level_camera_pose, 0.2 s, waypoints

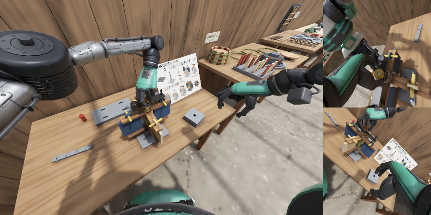R 260 300 274, -1 100 0, -69 0 73, 50, tips 15 14 124, 24 79 125, 6 79 125, -10 40 66, -22 39 59. L -72 327 360, 0 100 0, 26 0 96, 30, tips 15 -23 124, 25 -69 125, 6 -68 126, -10 -43 56, -22 -42 51. Base. Head -3 41. Camera 591, 0 73 69, 100 -1 0
R565575319499600500431500573050t500500500i500500500m500500500r500500500l500500500 L482582340500600500526500596030t500500500i500500500m500500500r500500500l500500500 B500500500 E500500

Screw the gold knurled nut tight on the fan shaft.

L482581340500600500520500598032t500501500i499498500m500498500
